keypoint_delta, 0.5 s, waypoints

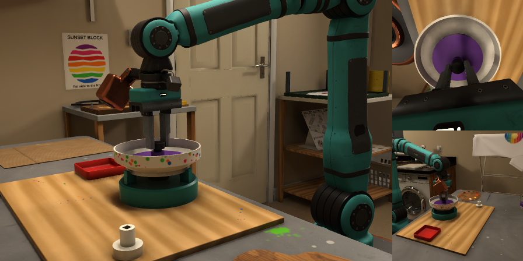R -89 182 878, 0 100 0, -71 0 -71, 31. Camera 316, 0 18 98, 100 2 0

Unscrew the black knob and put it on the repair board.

R501500500446501505554501494
